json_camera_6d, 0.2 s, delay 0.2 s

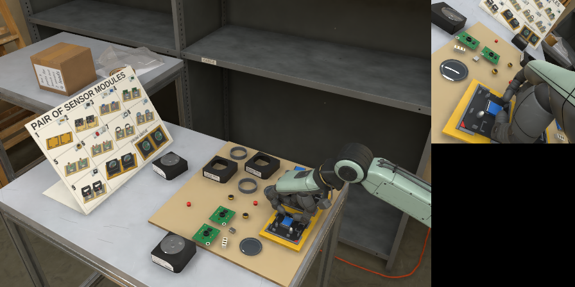R 193 191 1072, 1 80 60, -78 -37 51, 11, tips 22 35 129, 23 77 131, 8 53 78, -14 51 69. Base. Camera 829, -3 -82 -58
{"arm": {"position": [0.193, 0.191, 1.072], "rotation": [-0.625, 0.470, -0.624, -0.781, -0.367, 0.506], "gripper": 0.011, "thumb": [0.022, 0.035, 0.129], "index": [0.023, 0.077, 0.131], "middle": [0.008, 0.053, 0.078], "ring": [-0.014, 0.051, 0.069]}, "base": [0.000, 0.000, 0.000]}

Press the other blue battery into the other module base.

{"arm": {"position": [0.206, 0.164, 1.101], "rotation": [-0.794, 0.372, -0.481, -0.608, -0.470, 0.640], "gripper": 0.011, "thumb": [0.022, 0.035, 0.129], "index": [0.023, 0.078, 0.130], "middle": [0.008, 0.052, 0.089], "ring": [-0.014, 0.048, 0.079]}, "base": [0.000, 0.000, 0.000]}
